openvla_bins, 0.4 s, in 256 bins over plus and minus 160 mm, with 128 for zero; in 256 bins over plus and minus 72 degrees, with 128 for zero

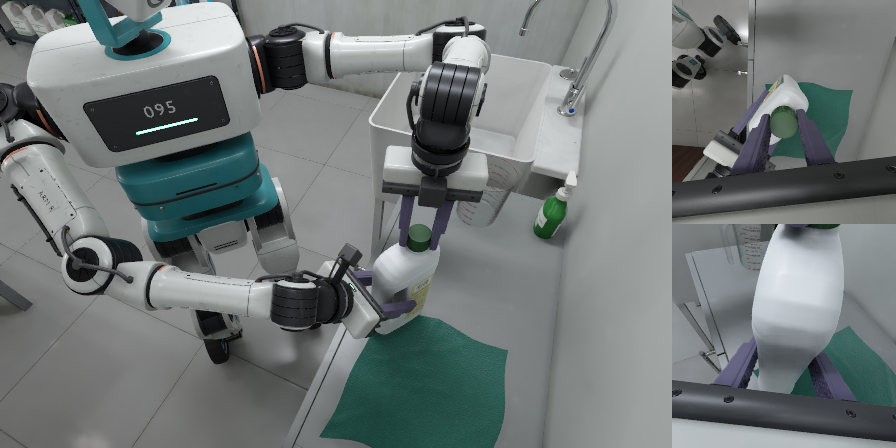R 114 129 730, 67 7 74, 54 64 -55, 61. L 133 23 621, 3 64 77, 98 12 -14, 37. Camera 783, -4 -63 -78

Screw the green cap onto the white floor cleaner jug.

128 128 128 128 128 128 103 128 128 128 128 128 128 54
